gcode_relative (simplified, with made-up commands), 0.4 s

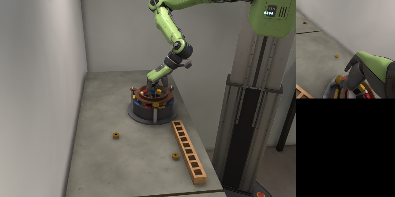R 256 -395 147, 2 0 -100, 55 -83 2, 18, tips 15 24 124, 15 70 125, 6 44 74, -10 40 66. Base. Camera 1228 -97 725, -82 -28 -50, -34 94 2

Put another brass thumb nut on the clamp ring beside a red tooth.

G91 G1 X9.6 Y-11.9 Z-0.9 A-1.0 B0.1 C3.2 S24.2
M100 (thumb) -1.5 -6.5 0.1
M100 (index) 0.8 4.7 0.1
